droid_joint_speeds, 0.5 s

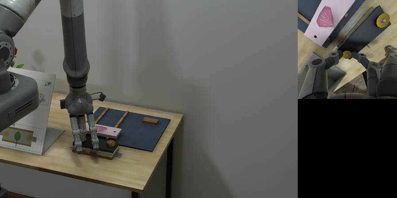R joints 1 52 -1 128 56 2 71, 430 -15 822, -1 0 -100, -64 -77 0, 23, tips 0 -25 176, 30 112 166, 0 21 178, -30 112 167. Torso joints 899. Camera -827 -979 1801, 78 42 -47, 48 -88 2

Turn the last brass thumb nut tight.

[-0.17, 0.01, -0.16, 0.00, 0.87, 0.13, 0.98, 0.94, 0.000, -0.005, 0.002, 0.000, -0.019, 0.010, 0.000, 0.007, 0.003, 0.000, -0.014, 0.007, 0.000]
